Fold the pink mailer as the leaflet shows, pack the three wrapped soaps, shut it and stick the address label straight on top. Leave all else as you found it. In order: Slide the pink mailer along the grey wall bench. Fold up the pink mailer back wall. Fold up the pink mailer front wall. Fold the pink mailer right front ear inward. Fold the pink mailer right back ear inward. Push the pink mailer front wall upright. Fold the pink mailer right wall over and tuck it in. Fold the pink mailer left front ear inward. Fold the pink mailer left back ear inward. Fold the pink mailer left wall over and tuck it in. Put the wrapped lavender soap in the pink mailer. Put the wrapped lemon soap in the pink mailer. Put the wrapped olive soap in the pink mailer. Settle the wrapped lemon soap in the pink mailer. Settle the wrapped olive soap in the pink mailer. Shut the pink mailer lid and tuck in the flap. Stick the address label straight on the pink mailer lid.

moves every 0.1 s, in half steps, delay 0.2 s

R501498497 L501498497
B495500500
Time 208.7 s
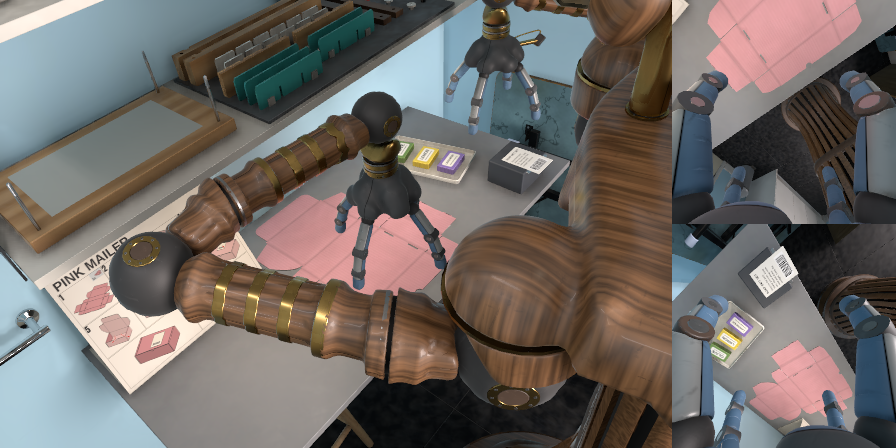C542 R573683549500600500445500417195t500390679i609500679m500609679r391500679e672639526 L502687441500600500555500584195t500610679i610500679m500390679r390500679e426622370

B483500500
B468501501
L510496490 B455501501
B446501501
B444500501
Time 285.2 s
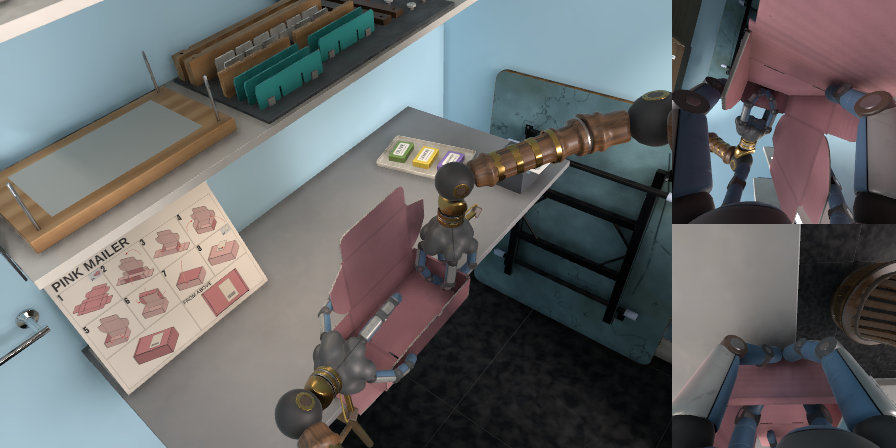C542 R534752471492599492502492400011t500483672i515497672m497514672r485502672e642664487 L490736427547532582447585497166t500588681i598499679m500402679r401500679e517723284

Rt500501500i496502498m502496498r504499498
Rt500499500i501500500m500501500r499500500
R503498501500502500500t500499500m500501500r499500500
Rt500498500i502500500m500501500r499499500
R500500500t500497500i503500500m501502499r498499499
Rt500497500i503500500m501503499r497499499
Rt500500499
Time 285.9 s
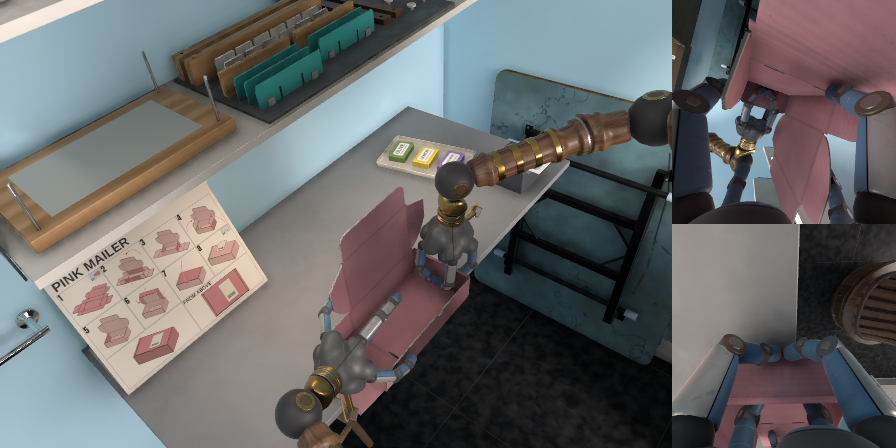C542 R534752472492599492501492400017t500480672i517497672m496516672r482503673e642664487 L490736427547533582447585497166t500588681i598499679m500402679r401500679e517723284

R502498499502500499500t500501500
R499498498i501500500
R499492498500500500500r500499500
R503462501492500507500t500496502i505501502m501505502r496499502e517490506
R505432502486500515500t500488507i512503506m503513507r487498507e544490512
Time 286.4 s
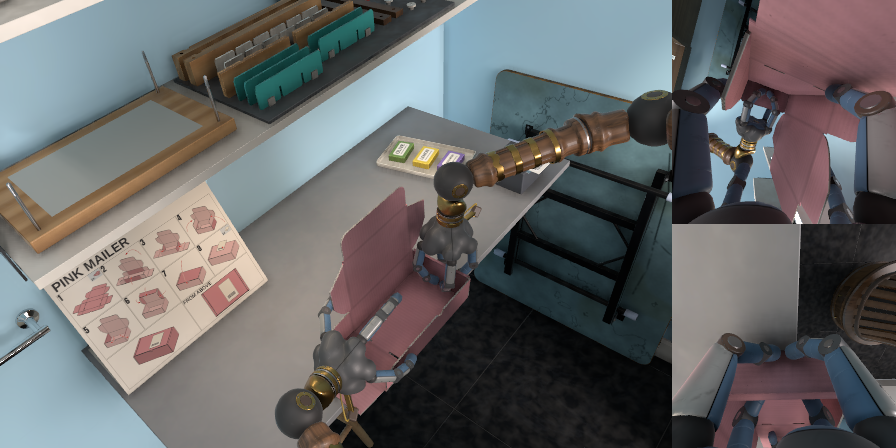C542 R534752472492599492501492400019t500480672i520497672m497519672r480502672e642664487 L490736427547533582447585497166t500588681i598499679m500402679r401500679e517723284

R506436503480500521500i511503506r489498506e553506509
R507458505476500523500r493499504
R507478505474500524500
R506490506474500526500
R506494506474500526500
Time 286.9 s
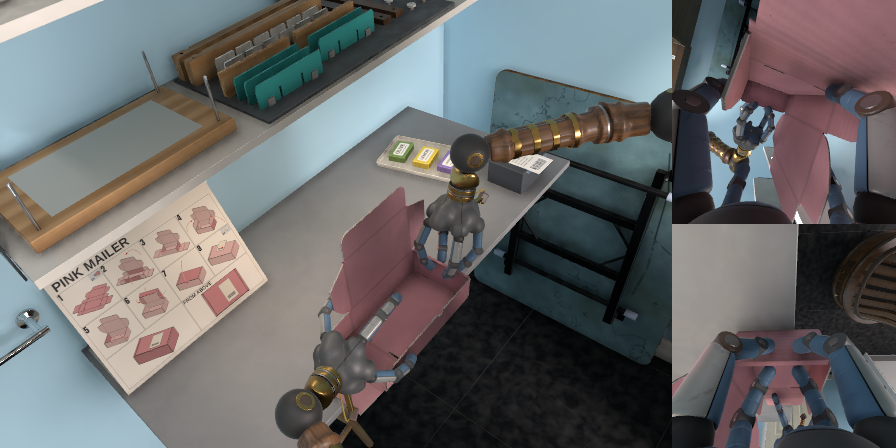C542 R534739472475593474504475403043t500468679i531500679m500531678r468500678e657667489 L490736427547533582447585497166t500588681i598499679m500402679r401500679e517723284

R507494505474500526500
R506496503474500526500e537558477
R506500503475500525500t500502499i499500500m500498500r502500500
R509504504475500525500t500504498i496500498m500496498r504500498
R509508504473500525500t500502500i499500500m500499500r502500500
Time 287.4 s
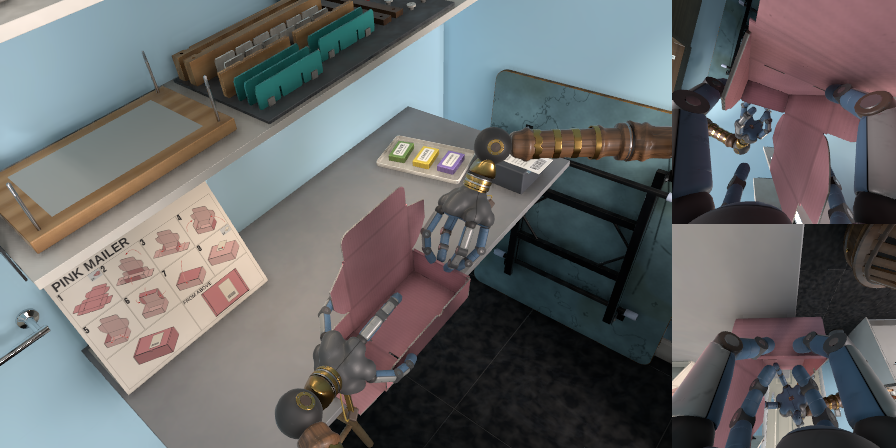C542 R535737473454576454513454412043t500468679i531500679m500531679r468500679e670683483 L490736427547533582447585497166t500588681i598499679m500402679r401500679e517723284

R509510504473500525500t500503499i496500498m500496498r504500498
R505512502477500524500t500506497i490500496m500490496r510500496
R504514500486500515500t500499501i501500501m500501501r499500501e501534477
R501516497t500501500i499500500m500500501r501500500
R501514497501500497500t500496502i506500503m500506503r494500503
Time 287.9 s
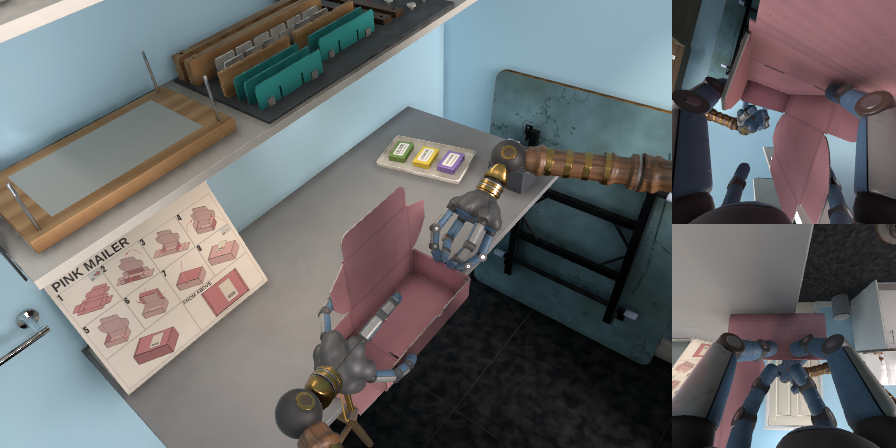C542 R537740474440553440524440424030t500474677i524500676m500524676r476500676e674699473 L490736427547533582447585496166t500588681i598499679m500402679r401500679e517723284

R500514496504500495500
R500514496
R500516496504500495500m503502501r498497501
R499516494r499496501
Rm506500501r500494501
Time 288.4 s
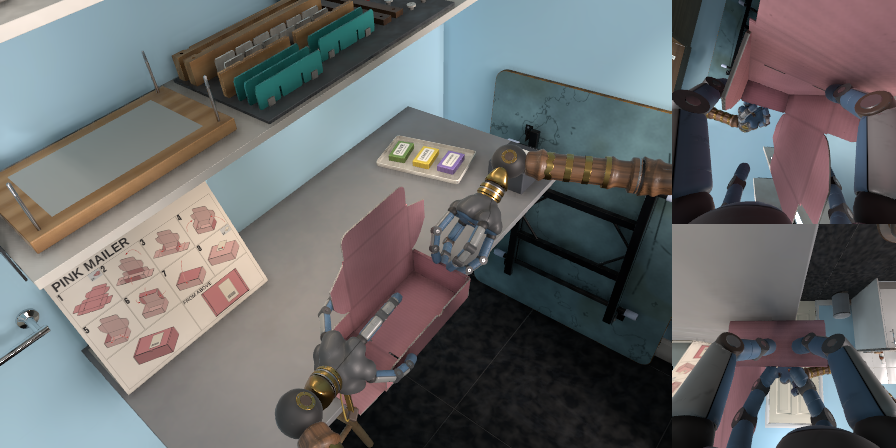C542 R537742475441554441523441423041t500470679i530500679m496531678r469504679e674699473 L490735427547533582447585497167t500589681i598500679m500402679r401500679e517723284

hold
R496512493m508499501r501493501
Rm508498501r502492501
Rm509498500r502491500
Rm510497500r502490500
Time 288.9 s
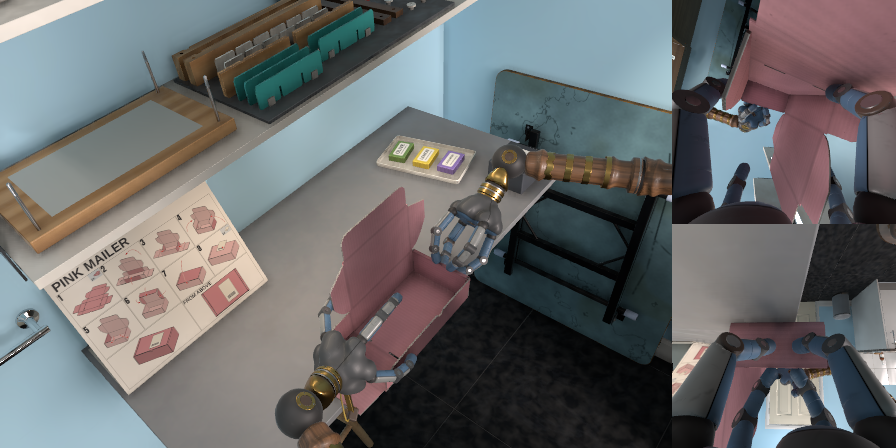C542 R537742475441554441523441423042t500470679i530500679m496532679r469504679e673699473 L490735427547533582447585497167t500589681i598500679m500402679r401500679e517723284

Rm511497500r502489500 L502506499497498499500
Rm511497500r502489500 L502502499491494505500
Rm512497500r502488500 L501498497484488512500
Rm512497499 L499492498481484515500
Rm512497499r502487499 L499490498482484517500e482484480
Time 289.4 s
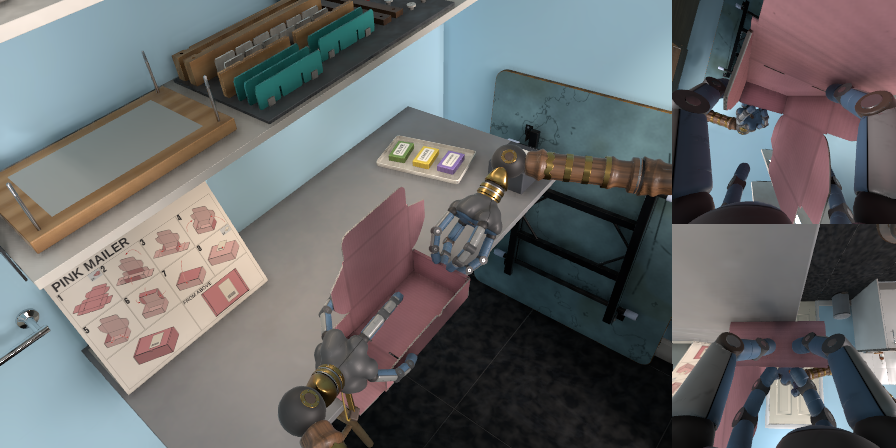C542 R537742475441554440523441423041t500470679i530500679m497531679r470503679e673699473 L490735427542539582443582490169t500591680i598500679m500402679r401500679e517723282

Rm513497499 L499488498482486517500
Rm513497499r501487499 L497486495484486516500
Rm513497499r501486500 L486484483t500501500i501500501m500498500r499499500
Rm513497499r501486500 L471480468497496504500
Rm514497499 L460478458
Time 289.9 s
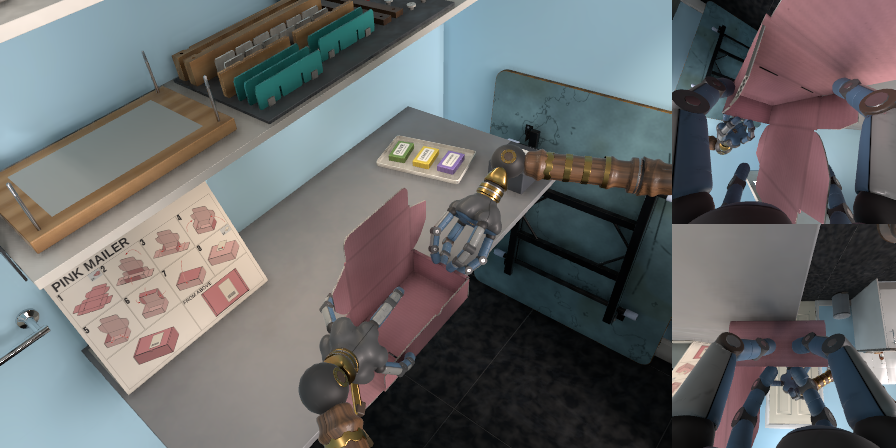C542 R537742474441554440523441423040t500470679i530500679m498530679r470502679e673699473 L488733425526555580436571472178t500599679i600499679m500402679r401500679e513719278

L459474456t500496500i500501500m500502500r503500500
Rr501486499 L458468455t500490500i501501500m500508500r508500500e479476475
Rm514498499 L461468455500502500500t500488500m500511500r512500500
Rr500485500 L478478469497506504500m500511500r512500500
R498514497m515498499r500485500 L497492483496508505500t500495500m500511500r512500500
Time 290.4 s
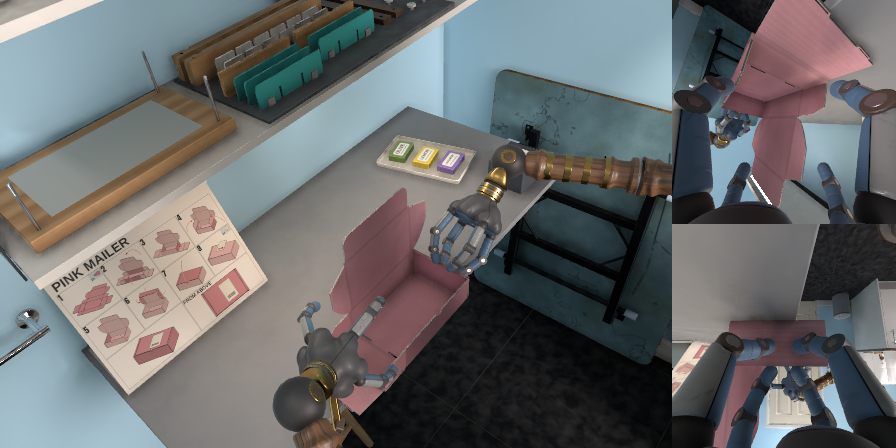C542 R537742474441554440523441423040t500470679i530500679m499530679r471501678e673699473 L477726414525555580435571471163t500590679i601500679m500408679r408500679e510715271

R491506505500496500500 L509498492494508506500t500497500m500511500r512500500
R483492514498492501500 L509500492494508506500t500496500m500511500r512500500
R486476515506494494500e467462528 L508498491495508507500t500495500m500511500r512500500
R492460511515498487500m509497498r499491500e486442536 L508498489497510506500t500494500m500511500r512500500
R497456504521502481500m500498499r500499500e492434539 L511496487496510505500t500494500m500511500r512500500
